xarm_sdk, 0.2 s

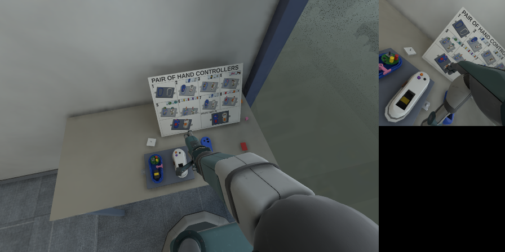R 14 488 87, -6 4 -100, 2 100 4, 96, tips 14 -25 116, 22 119 116, 4 120 117. Base. Head 77 60. Camera -46 238 764, 11 48 -87, 98 -22 0
arm.set_servo_cartesian([13.9, 488.1, 87.0, 177.8, -3.5, 179.0])
arm.set_gripper_position(850)
arm.move_thumb(14.4, -25.5, 115.7)
arm.move_index(21.5, 119.4, 116.0)
arm.move_middle(4.4, 120.2, 116.8)
base.move(0.0, 0.0, 0.0)
head.move(77.3, 60.2)

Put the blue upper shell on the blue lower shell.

arm.set_servo_cartesian([66.1, 505.7, 84.9, 177.9, 0.1, 178.0])
arm.move_thumb(14.3, -26.1, 114.6)
arm.move_index(21.5, 120.0, 115.5)
arm.move_middle(4.4, 120.8, 116.4)
base.move(-0.2, 0.0, 0.0)
